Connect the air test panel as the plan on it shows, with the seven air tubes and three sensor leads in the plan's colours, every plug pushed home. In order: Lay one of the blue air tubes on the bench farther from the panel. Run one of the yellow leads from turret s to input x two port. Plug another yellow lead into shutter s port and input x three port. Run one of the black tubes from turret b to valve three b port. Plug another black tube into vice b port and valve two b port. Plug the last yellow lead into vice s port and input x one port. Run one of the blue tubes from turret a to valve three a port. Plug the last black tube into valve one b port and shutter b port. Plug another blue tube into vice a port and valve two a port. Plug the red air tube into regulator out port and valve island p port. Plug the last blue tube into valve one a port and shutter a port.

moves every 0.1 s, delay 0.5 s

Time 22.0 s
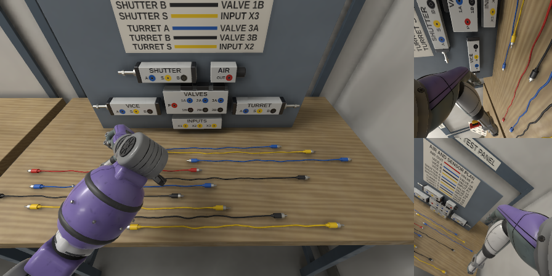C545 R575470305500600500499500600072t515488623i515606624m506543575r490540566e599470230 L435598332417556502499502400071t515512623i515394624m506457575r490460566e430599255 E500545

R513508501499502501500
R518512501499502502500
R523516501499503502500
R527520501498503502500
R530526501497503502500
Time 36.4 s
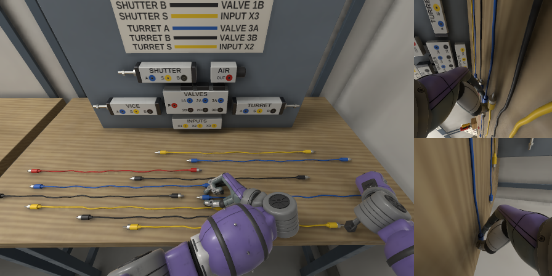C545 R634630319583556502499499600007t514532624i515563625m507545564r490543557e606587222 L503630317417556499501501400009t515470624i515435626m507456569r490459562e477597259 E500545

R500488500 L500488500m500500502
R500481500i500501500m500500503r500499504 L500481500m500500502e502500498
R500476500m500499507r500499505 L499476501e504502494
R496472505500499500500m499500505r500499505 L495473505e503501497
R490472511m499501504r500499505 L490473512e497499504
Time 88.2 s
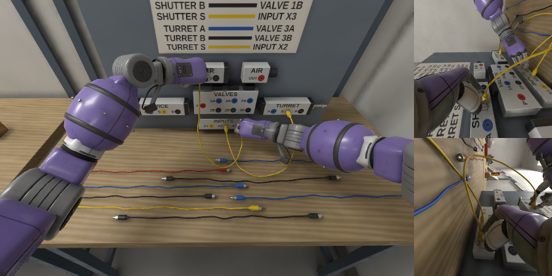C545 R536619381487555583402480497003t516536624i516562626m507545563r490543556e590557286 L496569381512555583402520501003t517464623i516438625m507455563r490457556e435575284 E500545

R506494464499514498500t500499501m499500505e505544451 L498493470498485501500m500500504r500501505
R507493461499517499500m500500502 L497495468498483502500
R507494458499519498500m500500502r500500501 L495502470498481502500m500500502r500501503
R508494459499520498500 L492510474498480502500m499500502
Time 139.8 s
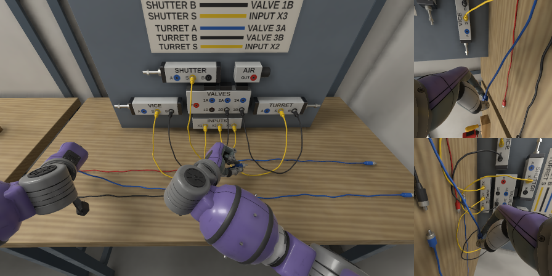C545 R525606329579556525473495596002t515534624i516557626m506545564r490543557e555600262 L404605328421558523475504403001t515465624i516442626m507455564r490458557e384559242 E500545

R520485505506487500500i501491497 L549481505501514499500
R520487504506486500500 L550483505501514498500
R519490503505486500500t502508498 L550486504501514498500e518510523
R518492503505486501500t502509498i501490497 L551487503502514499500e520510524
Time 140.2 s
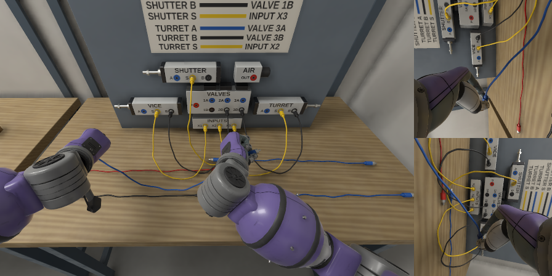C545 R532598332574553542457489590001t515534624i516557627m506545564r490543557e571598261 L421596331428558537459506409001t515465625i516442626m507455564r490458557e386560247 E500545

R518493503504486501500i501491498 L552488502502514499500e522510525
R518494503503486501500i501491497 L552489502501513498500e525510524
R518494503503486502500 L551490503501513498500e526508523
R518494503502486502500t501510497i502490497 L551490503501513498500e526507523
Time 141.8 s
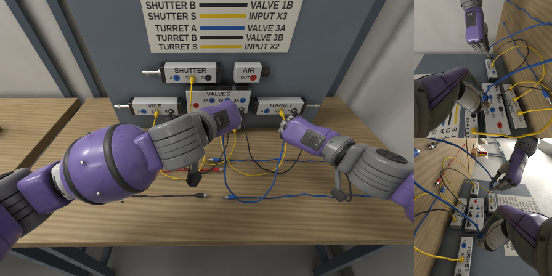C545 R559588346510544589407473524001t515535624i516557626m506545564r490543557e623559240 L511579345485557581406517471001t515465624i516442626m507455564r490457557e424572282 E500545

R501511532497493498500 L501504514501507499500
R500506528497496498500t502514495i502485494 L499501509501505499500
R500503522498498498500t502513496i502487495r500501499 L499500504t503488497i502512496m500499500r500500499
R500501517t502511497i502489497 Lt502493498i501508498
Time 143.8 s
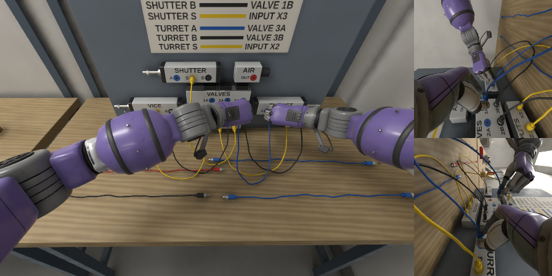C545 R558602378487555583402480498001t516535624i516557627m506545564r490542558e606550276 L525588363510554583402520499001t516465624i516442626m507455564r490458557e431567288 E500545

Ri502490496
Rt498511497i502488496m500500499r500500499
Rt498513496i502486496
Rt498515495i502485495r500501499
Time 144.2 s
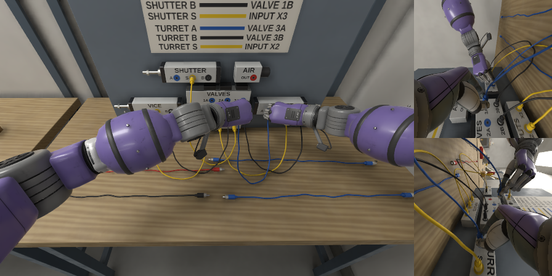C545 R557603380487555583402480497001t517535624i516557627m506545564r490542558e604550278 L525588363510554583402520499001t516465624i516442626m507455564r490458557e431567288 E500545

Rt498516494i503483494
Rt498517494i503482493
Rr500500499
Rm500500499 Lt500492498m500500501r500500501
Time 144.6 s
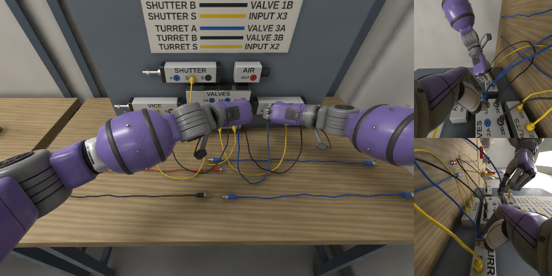C545 R557603381487555583402480497001t517535625i516557627m506545564r490542557e604550278 L525588363510554583402520499001t516465624i516442626m507455564r490458557e431567288 E500545

hold
R500500502
hold
R500500501
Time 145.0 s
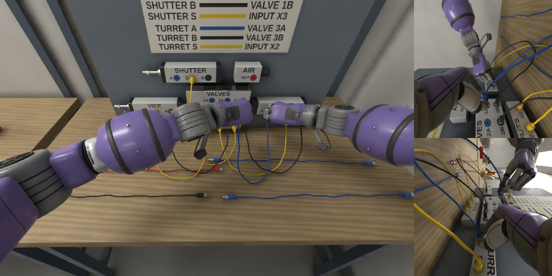C545 R557603381487555583402480497001t517535625i516557627m506545563r490543556e604550278 L525588363510554583402520499001t516465624i516442626m507455564r490458557e431567288 E500545

R500499500
R500499498
R499500495
R500501494t498512496i502486495
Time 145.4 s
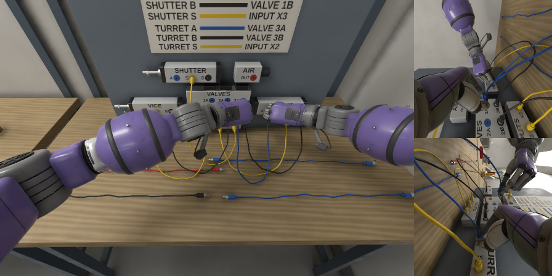C545 R557603381487555583402480497001t517535625i516557627m506545563r490543555e604550278 L525588363510554583402520499001t515465625i516442626m507455564r490458557e431567289 E500545

R500500494t499508498i502490497
R501500496m500500501r500500501
R500500497t502510497
Ri501491497m500500502r500499502
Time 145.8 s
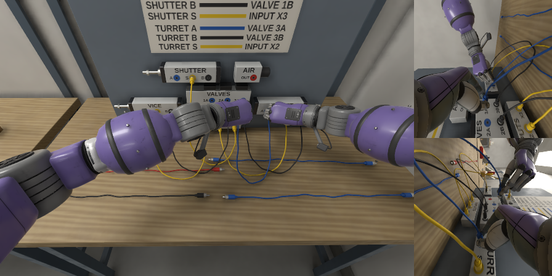C545 R557602380487554583402480497001t515535625i516557627m506545563r490543555e605550278 L525588363510554583402520499001t515465625i516442626m507455564r490458557e431567288 E500545

hold
hold
hold
hold
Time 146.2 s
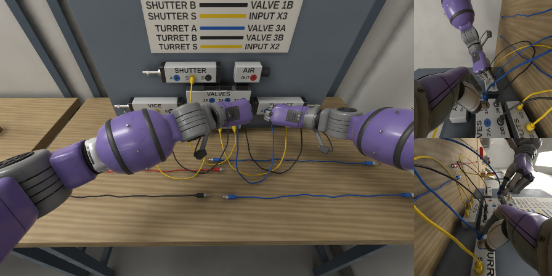C545 R557603378487555583402480497002t512534625i516557627m506545563r490543556e606550276 L525588363510554583402520499001t515465625i516442626m507455564r490458557e431567288 E500545

Rt503510497
hold
R500502500
R499505500
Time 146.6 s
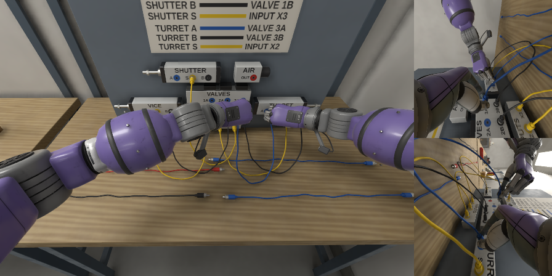C545 R557603378487555583402480497002t513534624i516557627m506545565r490542557e607550276 L525588363510554583402520499001t515465625i516442626m507455564r490458557e431567288 E500545

R499506500
hold
R500501500
hold
hold
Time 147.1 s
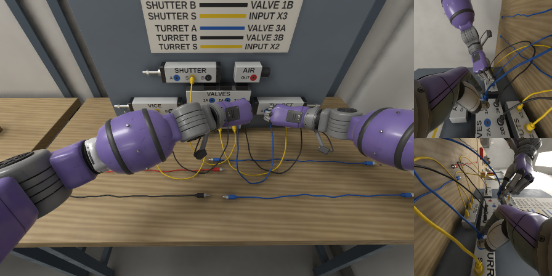C545 R557603378487555583402480497002t514534624i516557627m506545565r490542558e607550276 L525588363510554583402520499001t515465625i516442626m507455564r490458557e431567288 E500545

hold
R500498501495499500500
R500496501490498500500
R501494502486498500500t503511497
R501495501485498500500t503510497
R501494502486498499500t503511497
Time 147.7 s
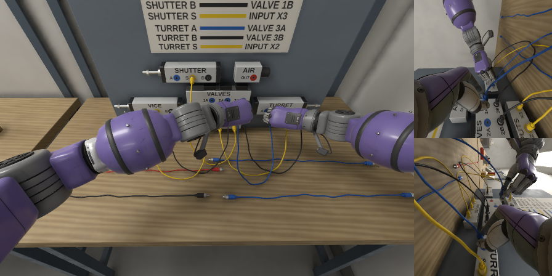C545 R557604378487555583402480497002t514534624i516557627m506545565r490542558e606551276 L525588363510554583402520499001t515465625i516442626m507455564r490458557e431567288 E500545

R501496502488499499500t502510497i501491497
R501497501492499500500
R500499500
hold
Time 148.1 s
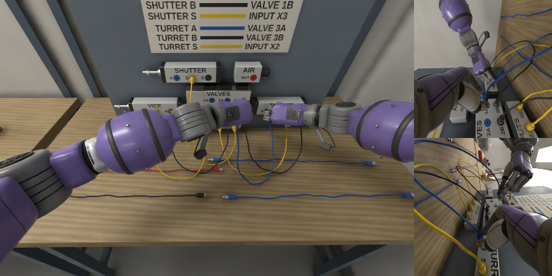C545 R557604378485562577402480497002t514534624i516557627m506545565r490542558e604546279 L525588363510554583402520499001t515465625i516442626m507455564r490458557e431567288 E500545

hold
hold
hold
hold
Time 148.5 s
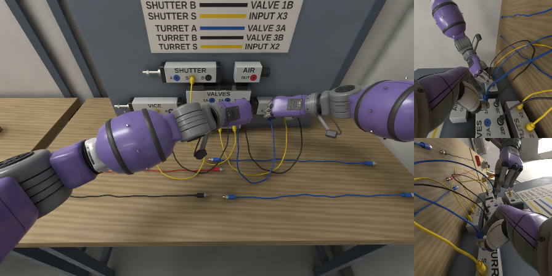C545 R557602378484576563402480499002t515534625i516558626m506545565r490542558e600540284 L525588363510554583402520499001t515465625i516442626m507455564r490458557e431567288 E500545

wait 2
R501499502
R501499504
R501499506
R500500505
R500500504
R500500504
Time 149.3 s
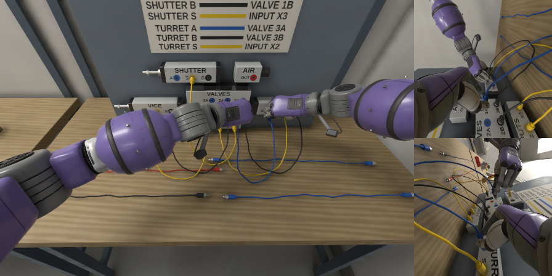C545 R557602378483576563402480499002t515534625i516558626m506545565r490542558e600540285 L525588363510554583402520499001t515465625i516442626m507455564r490458557e431567288 E500545

hold
R501500502
hold
Rt501510497i502490497
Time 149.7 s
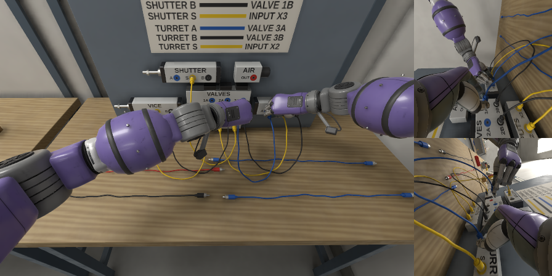C545 R558602380483576563402480499002t515534625i516558626m506545565r490542558e598540286 L525588363510554583402520499001t515465625i516442626m507455564r490458557e431567288 E500545

Rt501512496i502488496m500500499r500501499
Rt501513496i502487496
Rt502515495i502485495
R500500502t502517494i503483494m500500499r500500499
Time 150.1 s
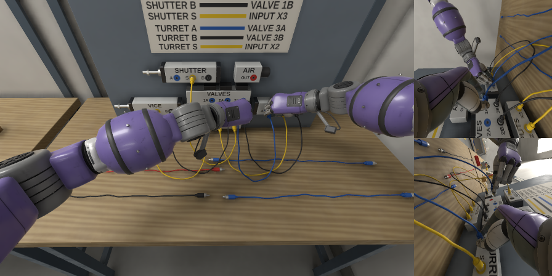C545 R558602381483576563402480498002t515535624i516558626m506545565r490542558e596541287 L525588363510554583402520499001t515465625i516442626m507455564r490458557e431567288 E500545

R501500503i503482494 Lt502491497
R501500503t502517494m500500499
hold
hold
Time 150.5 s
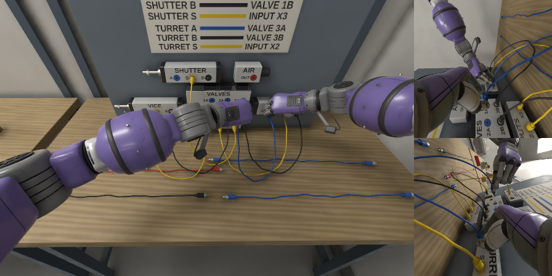C545 R558602381483576563402480498001t515535624i516558627m506545564r490543557e596541287 L525588363510554583402520499001t515465625i516442626m507455564r490458557e431567288 E500545

hold
R501500504t503525490i505474489
R501500505t504531486i507468484
R502500506t504532485i507467483
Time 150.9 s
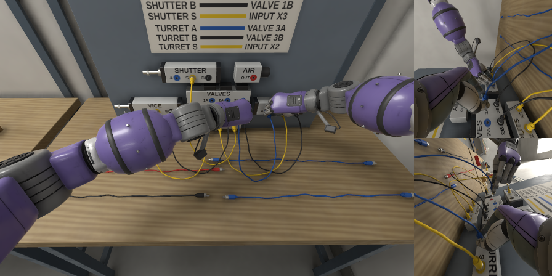C545 R558602381483576563402480498001t515535624i516557627m507545563r490543556e596541287 L525588363510554583402520499001t515465624i516442627m507455564r490458557e431567289 E500545

R502501507 L500500501
R502501507
R503501508
R503501509
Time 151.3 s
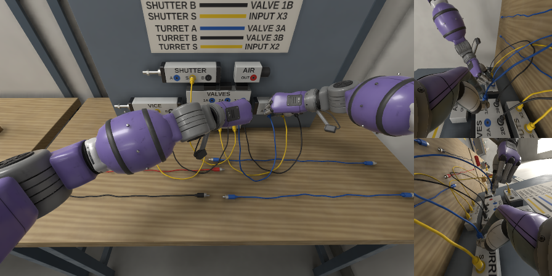C545 R558602382483576563402480498000t516536624i516557627m507545563r490543556e595541288 L525588363510554583402520499001t515465624i516442627m507455564r490458557e431567289 E500545

R503501510
R502501510
R502501509
Rt502530486i507466482
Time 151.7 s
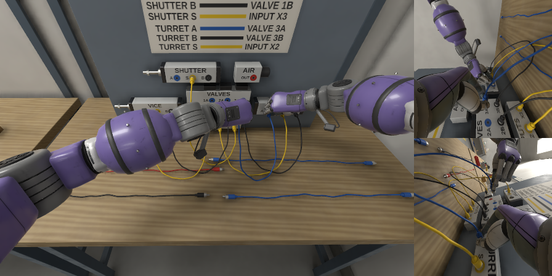C545 R558601383483576562402480498000t516536624i516557627m507545563r490543556e594542289 L525588363510554583402520499001t515465624i516442627m507455564r490458557e431567289 E500545

Lt500492498
R503500508
hold
R503500508501502499500
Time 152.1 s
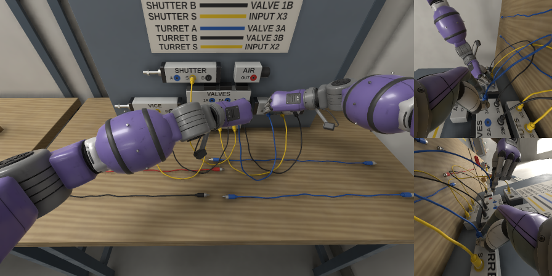C545 R558602384482576562402480498000t517536624i516557627m507545563r490543556e592543290 L525588363510554583402520499001t515465624i516442627m507455564r490458557e431567289 E500545

hold
hold
R502500504t500526489i505470486
R501500500t500511497i502487496
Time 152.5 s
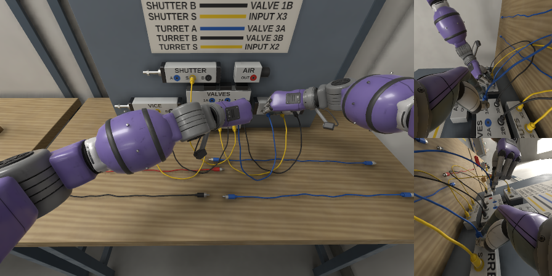C545 R558602384482576562402480497000t518536624i516557627m507545563r490543556e591543290 L525588363510554583402520499001t515465624i516442626m507455564r490458557e431567289 E500545

Rt500499500i500501500
R501500500
R502495495t500498500i499501500
R503490489i499501499
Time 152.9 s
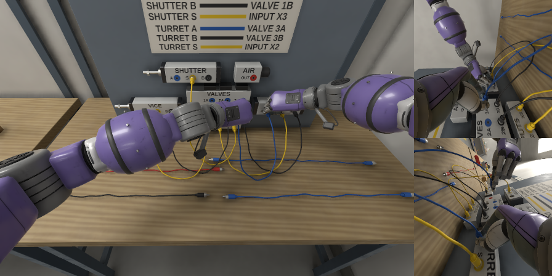C545 R558602384483576562402480498000t518536624i516557627m507545563r490543556e591543290 L525588363510554583402520499001t515465624i516442626m507455564r490458557e431567289 E500545

R504485482t500496500i499503499m500500501
R503484477t498495500i499507499m500501504r500498505 L501500499
R502486470t498497500i500505499m500499507r500499505 L507499497
R501488463t498499500m500499504r500499505 L514499496e510498504
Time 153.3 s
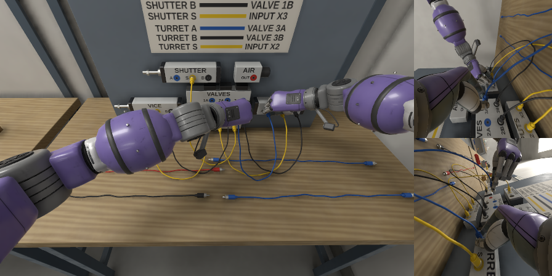C545 R558601383484576563402480499003t518534624i516560627m507545563r490543556e593542289 L525588363510554583402520499001t515465624i516442626m507455564r490458557e431567288 E500545

R501490456i500499500m500498505r500499505 L520499499e516498506
R501492452t499500500i500499500m500499504r500499505 L521501506e520499507
R500494452m500499504 L514505516e519497507
R501494454 L506506525e516492508
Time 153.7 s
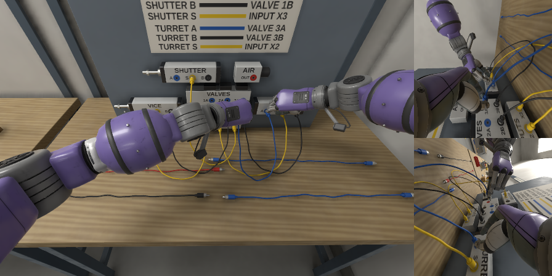C545 R559595375484576563402481499010t517530624i515564626m507545565r490542559e602536283 L525588363510554583402520499001t515465624i516442626m507455564r490458557e431567288 E500545

R507495462m499501502 L501506526t502491498i502510497e513489507
R514497469 L500505524t502492498i502509497e511489507
R520497480e511506474 L500501519t502490497i502510497e509490506
R522499489 L499500514t501492497i501508497e507492505
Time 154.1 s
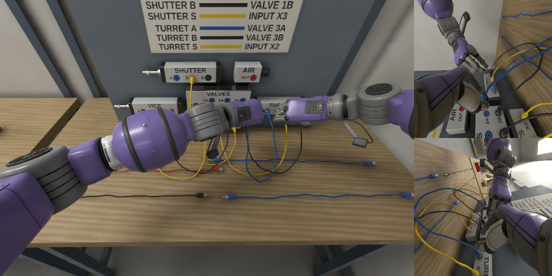C545 R560591357485576563402481499009t516529625i515564625m507543572r490540565e615529269 L533589364510555583402520499001t515465624i516442627m507455564r490458557e437567290 E500545

R520500496 L499500508e504495503
R515500500 L500500503e502498501
R508500501
hold
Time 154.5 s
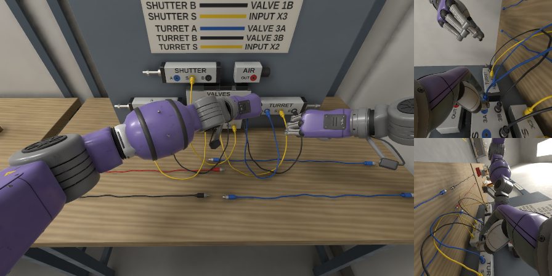C545 R564589342484576563402480499009t516529624i516564625m506544574r490541566e623527254 L534591374510555583402520499001t515465625i517442626m507455565r490458557e443563294 E500545

hold
hold
R500500500
hold
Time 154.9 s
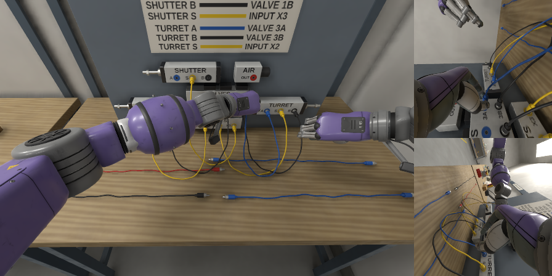C545 R571589340484576563402480499009t516529624i516564625m506544574r490541566e626530248 L534591377510554583402520499001t515465624i516442626m507455565r490458557e445561295 E500545

hold
L500500503500501500500
L499500505500502500500
L499499506500502500500
L500499505
L500500504
L500500504
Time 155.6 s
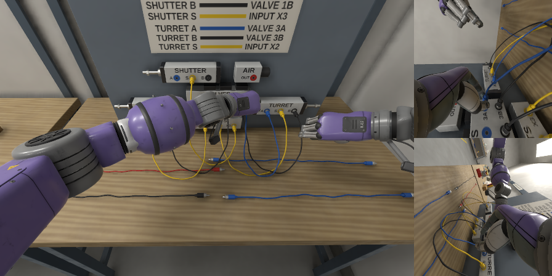C545 R572589340484576563402480499009t516529624i516564625m506544574r490541566e626529248 L534591377510555583402520499001t515465624i516442626m507455565r490458557e445561295 E500545

L500500503
hold
Lt501491498i501509498
Lt501489497i501510497r500500499
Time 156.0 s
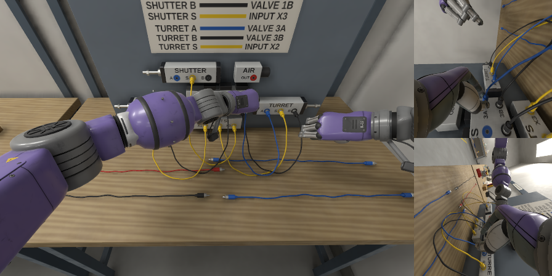C545 R572589340484576563402480499009t516529625i516564625m506544574r490541566e626529248 L534591380512555583402520501001t515465624i516442626m507455565r490458557e446558296 E500545

Lt501488496i501512496m500500499
L499500502t501487496i501514495r500499499
Lt501485495i502515494
Lt502484495i503517494m500500499
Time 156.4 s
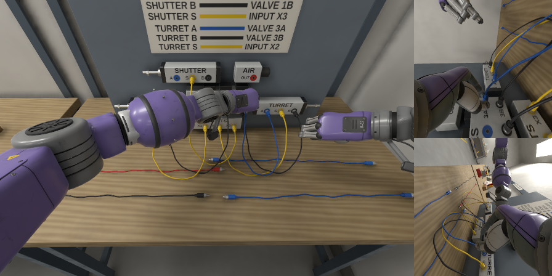C545 R572589340484576563402480499009t516529624i516564625m506544574r490541566e626530248 L534591380512554583402520501001t516465624i516442626m507455565r490458557e446557297 E500545

hold
Lt502479492i504521492
L499500503t503470486i506531485
L499500504t503469486i504531484
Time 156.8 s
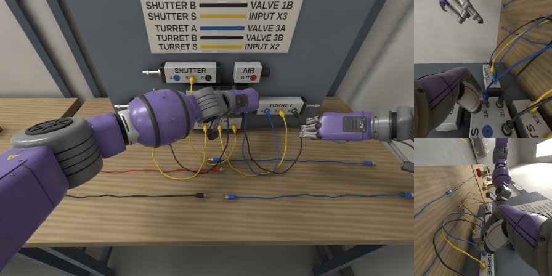C545 R572589340484576563402480499009t516529624i516564625m506544574r490541566e626530248 L534591381512554583402520501001t516465624i516442626m507455564r490457556e446557297 E500545

L500500504i502531483
L499500506t505470486i505531484
L498500507
L498500508
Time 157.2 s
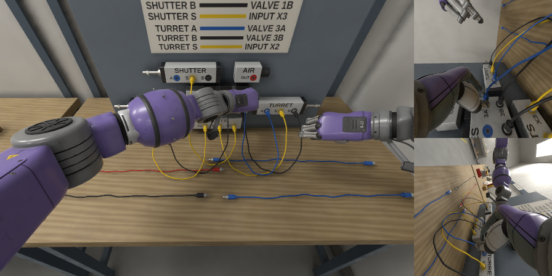C545 R572589340484576563402480499009t516529624i516564625m506544574r490541566e626530248 L533591381512554583402520501000t516464624i520443627m507455563r490457556e446556297 E500545

L497500508
L497501509
L496502510
L496502511
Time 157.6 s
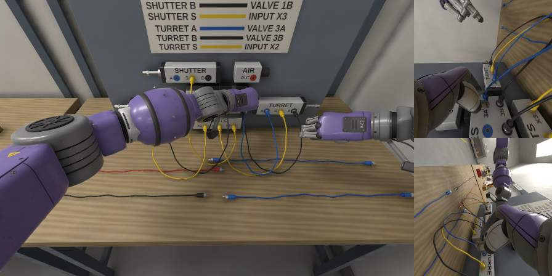C545 R572589340484576563402480499009t516529624i516564625m506544574r490541566e626530248 L533591382512555583402520501000t516464624i516443626m507455563r490457556e447555297 E500545

L497501511
R500501501 L496501510
hold
hold
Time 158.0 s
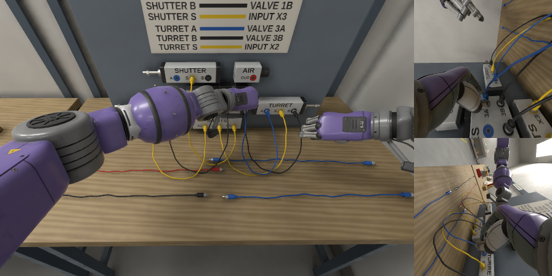C545 R572589340484576563402480499009t516529625i516564625m506544574r490541566e626530248 L534590382513555583402520502000t518464624i516443626m507455563r490457556e448554298 E500545

hold
hold
hold
Re500495501
